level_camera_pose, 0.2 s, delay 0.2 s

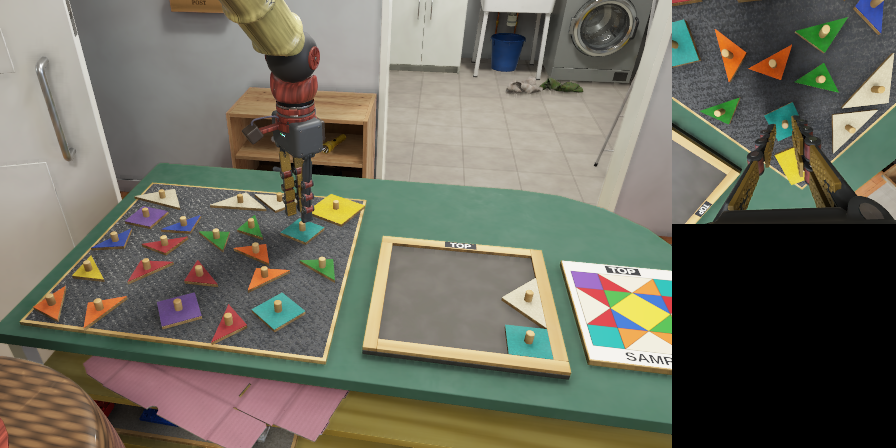R -68 515 843, 1 100 0, -54 1 84, 26. Camera 1430, -1 55 84, 100 1 0
R483629461501600500446501584026

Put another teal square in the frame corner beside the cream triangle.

R482629461500600500446500584026
